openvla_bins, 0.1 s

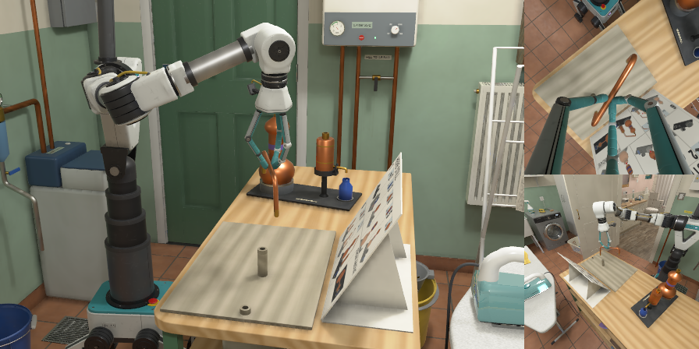R 24 -25 1395, -1 88 47, 99 -6 15, 5, tips 0 -15 199, 4 4 199, -4 4 199. Base. Camera 1522, -1 -95 -33

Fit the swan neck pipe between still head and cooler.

133 117 143 127 119 126 27 128 128 128 128 128 128 128 128 128 128 128 128
